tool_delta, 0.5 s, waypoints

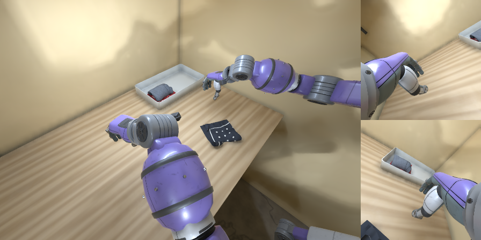R 151 471 633, -6 99 9, -51 -11 85, 60, tips 15 10 124, 21 84 126, 4 84 125, -13 85 121. L -160 421 317, -21 97 15, 79 26 -55, 35, tips 15 -22 124, 21 -72 125, 4 -72 125, -12 -72 121. Base. Camera 596, 1 72 69, 100 -2 0

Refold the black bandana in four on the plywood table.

R525399540509499519501t500500500i500500500m500500500r500501500 L500500500500500500501t500500500m500500500r500500500 B500500500
